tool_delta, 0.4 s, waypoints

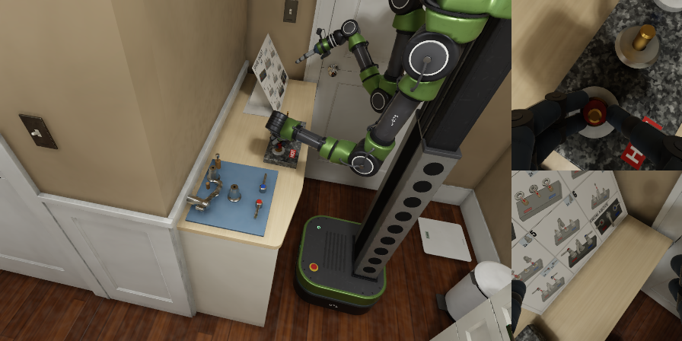R 299 702 1465, -34 77 55, 85 0 52, 126, tips 0 -75 146, 12 74 147, -12 74 147. L 149 909 1062, -15 88 44, 97 3 26, 15, tips 0 16 144, 12 -16 146, -12 -15 146. Base. Camera 988, 3 71 70, 100 -5 0

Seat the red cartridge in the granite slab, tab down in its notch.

R500500500500500500500i500500500m500500500 L499500501500500500533t500519501i500483501m500483501 B500500500
